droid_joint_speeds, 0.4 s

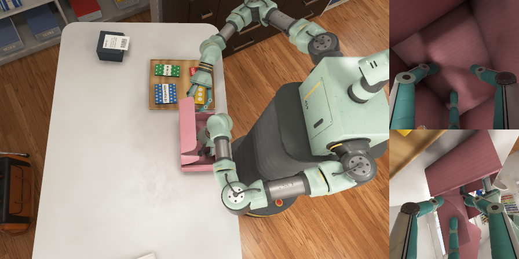R joints 56 59 -75 108 -78 34 80, 492 -138 981, 29 82 -49, -51 57 65, 48, tips 0 -32 147, 27 16 147, -29 15 147. L joints 74 14 -98 102 -149 99 61, 460 0 881, 18 0 -98, 98 0 18, 71, tips 0 44 146, 38 -22 147, -38 -22 147. Torso joints 437. Base. Camera 605 391 2100, -9 -35 -93, -100 5 8

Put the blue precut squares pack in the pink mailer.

[-0.10, -0.03, 0.21, -0.15, 0.00, 0.33, -0.37, 0.66, 0.000, 0.000, 0.000, 0.000, 0.000, 0.000, 0.003, 0.002, 0.000, 0.00, 0.00, 0.00, 0.01, 0.00, 0.00, 0.00, 0.46, 0.000, 0.000, 0.000, 0.000, 0.000, 0.000, -0.003, -0.003, 0.000, -0.002, 0.000, 0.000, 0.000]
